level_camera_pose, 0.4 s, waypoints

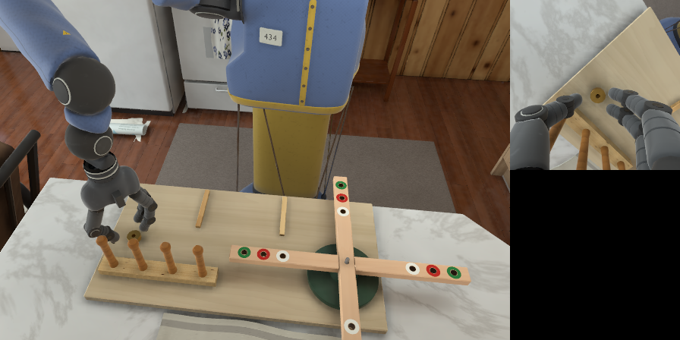R -287 694 491, 0 100 0, 78 0 62, 42, tips 0 -33 177, 15 32 178, -15 31 178. Base. Camera 764, 0 72 69, 100 0 0
R428673373500600500578500562042t500500500i500500500m500500500 B500500500

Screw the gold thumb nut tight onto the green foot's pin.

R429678373500600500578500562042
